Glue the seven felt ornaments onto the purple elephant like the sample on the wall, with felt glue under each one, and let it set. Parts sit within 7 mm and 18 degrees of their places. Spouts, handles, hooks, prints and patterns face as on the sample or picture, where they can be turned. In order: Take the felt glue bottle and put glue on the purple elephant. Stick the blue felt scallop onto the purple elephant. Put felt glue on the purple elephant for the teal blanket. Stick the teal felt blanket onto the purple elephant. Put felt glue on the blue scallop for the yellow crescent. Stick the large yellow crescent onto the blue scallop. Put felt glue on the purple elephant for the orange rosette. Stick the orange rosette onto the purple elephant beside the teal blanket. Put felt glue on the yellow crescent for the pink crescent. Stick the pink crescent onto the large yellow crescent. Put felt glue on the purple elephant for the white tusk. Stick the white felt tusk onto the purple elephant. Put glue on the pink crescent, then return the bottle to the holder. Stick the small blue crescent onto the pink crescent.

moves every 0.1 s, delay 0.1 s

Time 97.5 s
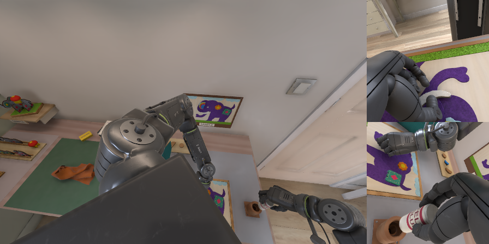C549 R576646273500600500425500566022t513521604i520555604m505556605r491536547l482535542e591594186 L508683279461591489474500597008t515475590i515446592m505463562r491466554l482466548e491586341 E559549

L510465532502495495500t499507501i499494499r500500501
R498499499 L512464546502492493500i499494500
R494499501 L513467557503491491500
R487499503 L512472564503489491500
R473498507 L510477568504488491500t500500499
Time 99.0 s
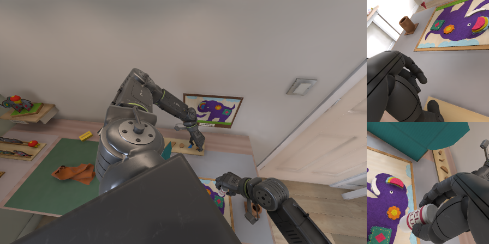C549 R537646285500600500425500566022t513521604i520555604m505556605r491536547l482535542e582603204 L513665344494600493433501575018t514481590i514440592m505463562r492466555l482466549e456567348 E559549

R435516519 L490517524505489497500
R442524516 L495512510
R451529513 L498507503
R466529509
R479527505
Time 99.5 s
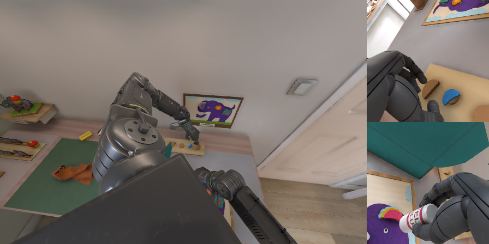C549 R510654293500600499425500566022t513521604i520555604m505556605r491536547l482535542e568609216 L509672357500600499422500562018t514481590i514440592m505463562r492466555l482466549e456570347 E559549

R489522501
R495517500
hold
R499505499
hold
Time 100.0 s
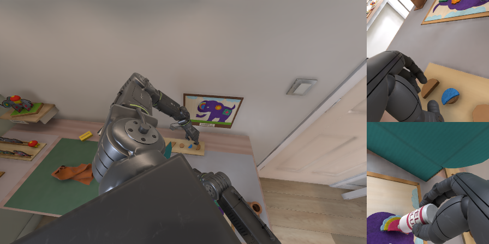C549 R505662295500600500425500566022t513521604i520555604m505556605r491536547l482535542e562612217 L509672358500600500422500562018t514481590i514440592m505463562r492466555l482466549e456570347 E559549

hold
hold
R501496498 L499502497
R503488497 L498506496
R511477495 L498514494
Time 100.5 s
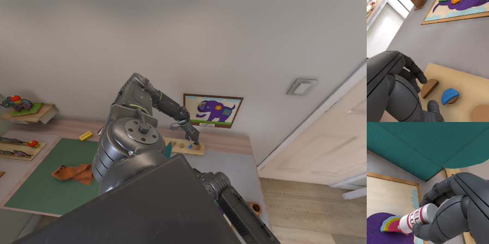C549 R505662295500600500425500566022t513521604i520555604m505556605r491536547l482535542e562612218 L509672357500600500422500562018t514481590i514440592m505463562r492466555l482466549e456570347 E559549

R521466492 L498520494
R536463488 L498522494
R550466483 L499520496t500498500i500503500l501501501
R561473480 L499516497t501495500i501505500
R567480478 L499512498i501505500
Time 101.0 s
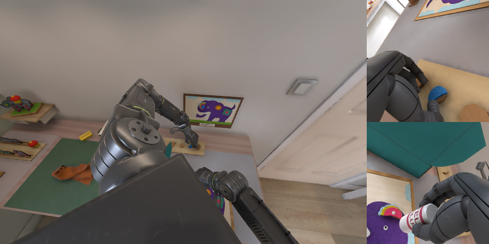C549 R516650291500600500425500566022t513521604i520555604m505556605r491536547l482535542e570608214 L508680356500600499422500562016t514481590i514441592m505463562r492466556l482467550e458575346 E559549

R570486477 Li501505500
R571491477 Li500505500
R571494477 Lt500499500i500505500
R571497477 Lt500498500i501505500
R571499477 Lt499501500i500501499
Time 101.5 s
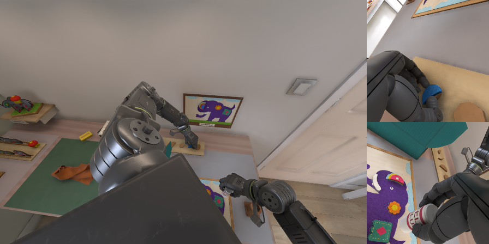C549 R544646283500600500425499566022t513521604i520555604m505556605r491536547l482535542e584601200 L508682356500600500422500562008t515476590i515449592m505463562r492466556l482467550e460578346 E559549

R570501477 Lt500498499i500502498m500500499r500500499l500500499
R567502478 Lt501495498i501504497m500500497r500500497l500500498
R561502479 Ll501500498
R548501483 Li501505499m500500497l501500498
R534501488 Lm500500497r500500498l501500498
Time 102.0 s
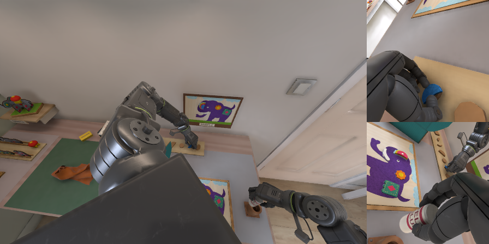C549 R570646275499600500425499566022t513521604i520555604m505556605r491536547l482535542e590596188 L508682356500600500422500562007t515475590i516449591m505463560r492466553l482467548e459578346 E559549

R519500493 L500496499r500500498
L500492499t500496498m500500497r500500498l500500498
L500487499
L499483499t500494498i500505498m500500498r500500498l500500498
L499481498m500500498r500500498
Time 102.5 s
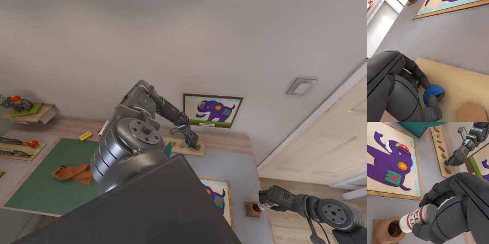C549 R576647273500600500425500566022t513521604i520555604m505556605r491536547l482535542e592594186 L508680356500600500422500562006t515475591i516450591m505463555r492466551l482467546e459576346 E559549

Rt499509498i499497500 L499481498
L499486498
Lt501494497m500499499r500499499l500499499
hold
hold
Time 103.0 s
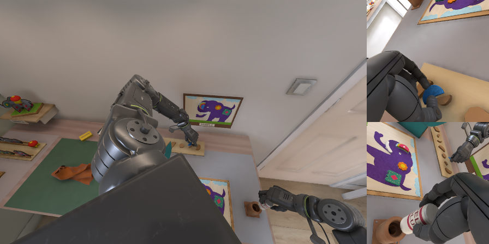C549 R577647273500600500425500566022t512521604i520555605m505556605r491536547l482535542e592594186 L508675356500600500422500562006t514475591i515451591m505463553r492466549l482467544e455572347 E559549

L500499499
Li501504499r500499499l500499499
R500500498 L500498498
R500504498 L500495496500501500500
R499509498t501509498i499496499 L499491494500502500500
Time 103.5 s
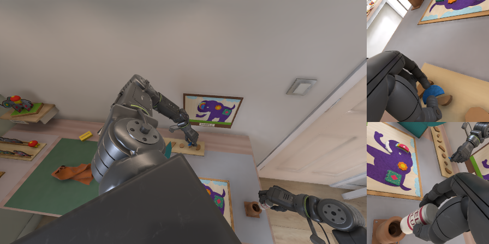C549 R577647273500600500425500566022t512521604i520555605m505556605r491536547l482535542e592594186 L508674356500600500422500562006t515475591i516451592m505462553r492465548l482465543e455572347 E559549

R499518499 L499489490500508500500
R499525499 L499488487500514500500
R499530499 L499490483500521500500
R500531499e493509506 L499491482500524500500
R500526499 L498493480500526500500
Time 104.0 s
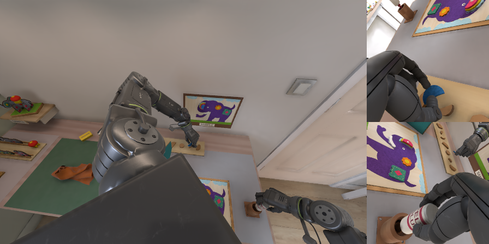C549 R576655273499600500425500566022t513521604i519555605m505556605r491536547l482535542e590597187 L508671352500600500432500574006t515475591i516451592m505462553r492465547l482465543e454569347 E559549

R500521498 L498494479500526500500
R499515498 L498495478500527500500
R499512498 L498495477500527500500e511499503
L499496478500527500500e513499503
Rt501507499i500497499m500496499 L498496478500527500500
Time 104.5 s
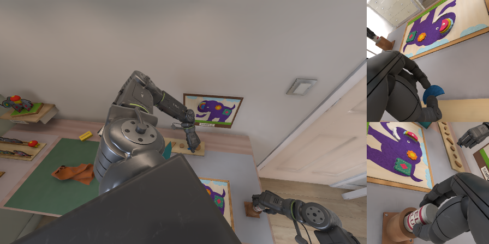C549 R576663273499600500425500566022t513521604i519555605m505556605r491536547l482535542e588599188 L507669344500600500463500593006t515475591i516451592m505462553r492465547l482465543e457569348 E559549

Rt500502500i500499500m500499500 L499497478500527500500
Rt500499500i500501500m500501500 L498498477500526500500
Rt500499500i500501500m500501500 L498498478500526500500
Rt500498500i500502500m500502500 L498498478500526500500t502493496r499499499
Rt500497500i500503500m500502500 L498499478500527501500
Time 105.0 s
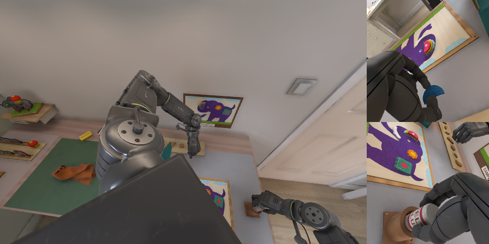C549 R576663273500600500425500566025t512519604i520556605m505558605r491536547l482535542e587600189 L507668336500600500498500600006t515475591i516451592m505462553r492465547l482465543e461569349 E559549

R500500499t500494500i500508500m500507500r500499501l500499501 L498499478500527501500
Rt500491500i500511500m500511500r500499504l501498502 L499499477500527500500
R500499499t500493500m500508500r500499503l500499503 L499499478500526500500
R500495499r500499506l501498504 L498500477500527500500
R500490499l500499505 L498501478500526500500
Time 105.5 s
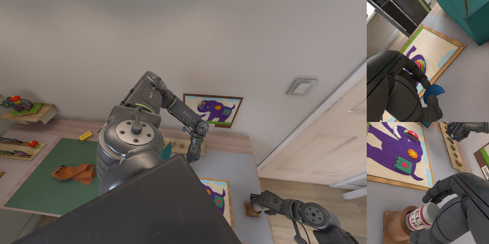C549 R576663273500600500425500566045t512511604i520568605m505568606r492535551l482534545e587600189 L506668327500600500534500594006t516475591i516451592m505462553r491464547l482465543e466570349 E559549

R500482499 L498501478500527500500
R499474499r500500502 L499501478500526500500e523503500
R499467498 L498501478500527500500
R499463498 L498502478500526500500
R500468498 L498502478500527500500
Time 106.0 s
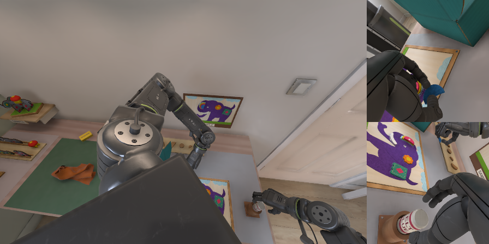C549 R576655273500600500425500566046t512510604i520569605m505568606r492534555l482533549e589597187 L505669319500600500565500576006t516475591i516451592m505462553r491464547l482465543e473571349 E559549

R499475499l501500501 L498503477500527501500
L499503478500527500500
L498503478500526500500
L498504478500526500500
L498504478501526500500
